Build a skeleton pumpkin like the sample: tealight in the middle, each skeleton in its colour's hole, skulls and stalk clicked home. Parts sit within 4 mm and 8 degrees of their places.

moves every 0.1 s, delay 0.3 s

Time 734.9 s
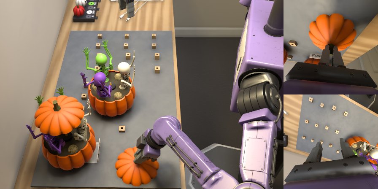C549 R480699534504600501553498415056e558650555 L491758396454589500499500400013e563694328

hold
hold
hold
L502499499500500497500
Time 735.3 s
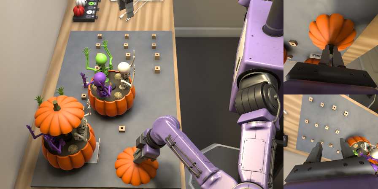C549 R479700534504600501553498415056e558651555 L490758396455589500499500400013e563694328

L502494499
L502483499
R500500499 L501471499
R501500500 L501459500
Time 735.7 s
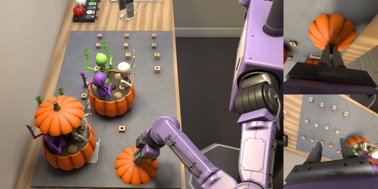C549 R479700534504600501553498415056e558650555 L491758396455590500498500400013e563694328

L501451500
L500447500
L500446500
L500446500
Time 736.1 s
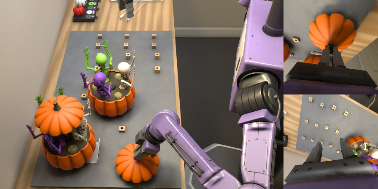C549 R479700534504600501553498415056e558650555 L491749396457590501499500400013e565695328

L500446501
R500500500 L500446501
L500446501
L499446502
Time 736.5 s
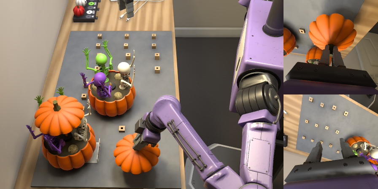C549 R479700534504600501553498415056e558650555 L491733396457590501499500400013e564694328

L498446506
L493446518
L489445531
L482445547500499501500
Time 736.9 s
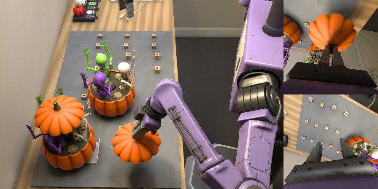C549 R479700534504600501553498415056e558650555 L491716396457590500499500400013e560689328

L477446560
L474450570501499501500
L473456575501499500500
L473468578501499500500
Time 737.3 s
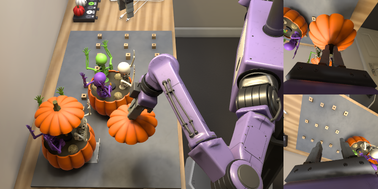C549 R479700534504600501553498415056e558650555 L487699405457590500499499400013e551671332

L473481578
L472491577501499501500
L472497576
L472500575501499501500
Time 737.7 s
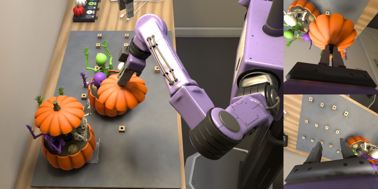C549 R479700534504600501553498415056e558650555 L479685428457590498501499400013e538647350

L473503573
L475508566
L479513555
L485516538
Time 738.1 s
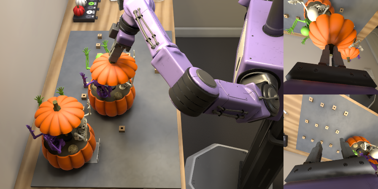C549 R479700534504600501553498415056e558650555 L471684452457590498503499400013e527638372

L490514523501499501500
L494510510
hold
L499502500500500500500
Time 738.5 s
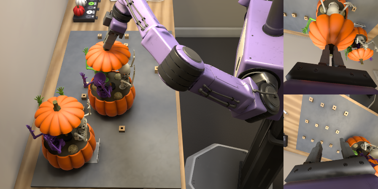C549 R479700534504600501553498415056e558650555 L465687469457590498503499400013e521638391

hold
hold
hold
hold
L499501499
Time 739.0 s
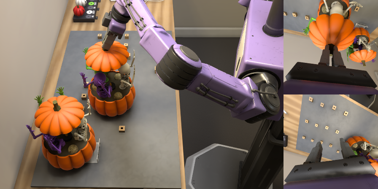C549 R479700534504600501553498415056e558650555 L464689470457590498503500400013e520640394

L499503499
L499505500
L500507500
L500507500
L501508500
L501508500
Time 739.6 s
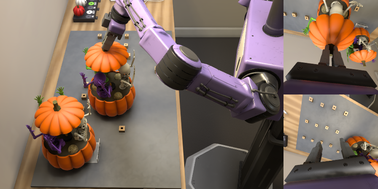C549 R479700534504600501553498415056e558650555 L463690470457590498503500400013e520640394

L501508500
L500507500
L500507500
L500507500
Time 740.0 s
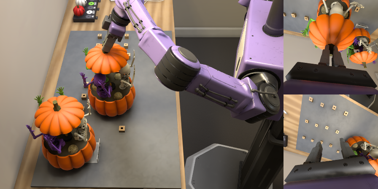C549 R479700534504600501553498415056e558650555 L463692470457590498503500400013e519641393

L500508500
L500508500
L500508499
L500508499
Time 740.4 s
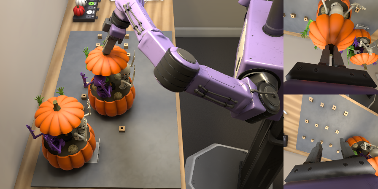C549 R479700534504600501553498415056e558650555 L463694470457590498503500400013e519642393

L500508500
L501508500
L501507500
L500500500
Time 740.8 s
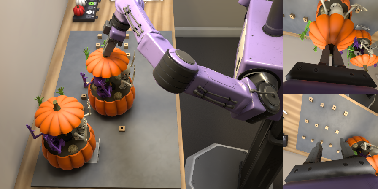C549 R479700534504600501553498415056e558650555 L463697470457590498503500400013e518643393

hold
hold
hold
hold
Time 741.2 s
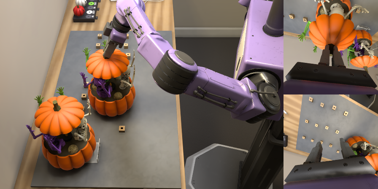C549 R480700534504600501553498415056e558650555 L464699470456590498503500400013e518643393

hold
L501500500
L501500500500500500521
hold
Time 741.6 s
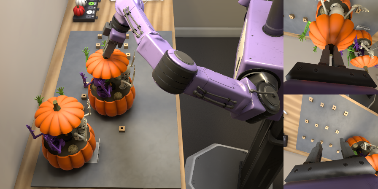C549 R479700534504600501553498415056e558650555 L463699470457590498503500400013e518643393

hold
hold
hold
hold
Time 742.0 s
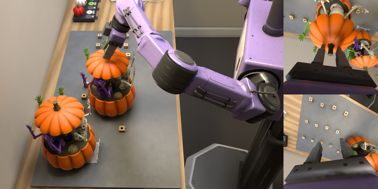C549 R479700534504600501553498415056e558650555 L463699470457590498503500400035e518643393

hold
L501498500
L502495500
L507485500
L513472500
L520459500
L525450501
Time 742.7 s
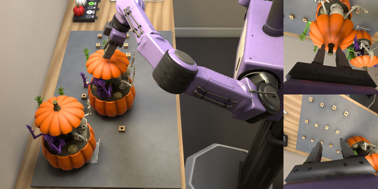C549 R479700534504600501553498415056e558650555 L464698470457590498503500400034e518643393

L526447501
L526448501
L521458501
L515470501
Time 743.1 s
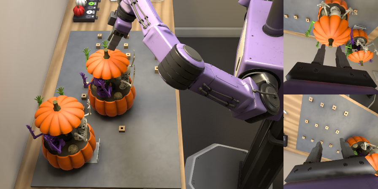C549 R479700534504600501553498415056e558650555 L470686470457590498503500400034e521638392

L508483500
hold
hold
hold
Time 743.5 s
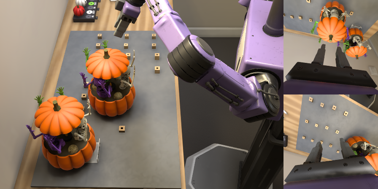C549 R479700534504600501553498415056e558650555 L476673471456590498503500400034e527632392

hold
hold
hold
hold
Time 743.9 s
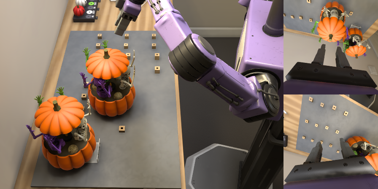C549 R479700534504600501553498415056e558650555 L476672470457590498503500400034e527631392

hold
hold
hold
hold
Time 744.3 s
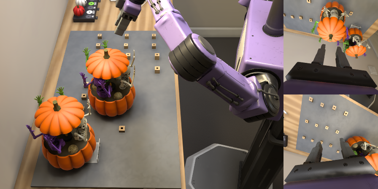C549 R479700534504600501553498415056e558650555 L476672470457590498503500400034e527631392

hold
hold
hold
hold
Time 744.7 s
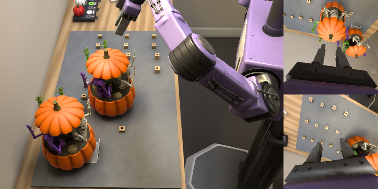C549 R479700534504600501553498415056e558650555 L476672470457590498503500400034e527631392

done
